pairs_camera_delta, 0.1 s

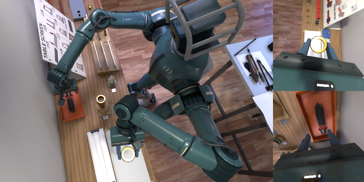R -345 10 922, -12 31 94, -95 24 -20, 57. L -30 228 643, -1 86 52, -99 8 -15, 51. Base. Camera 986, 10 -37 -92

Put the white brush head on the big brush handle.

R: position x=+30 y=-29 z=-6 rotation rx=-6.3 ry=+1.8 rz=-1.1 grip=+1 | L: position x=+0 y=-1 z=+0 rotation rx=-0.1 ry=+0.0 rz=+0.0 grip=-10
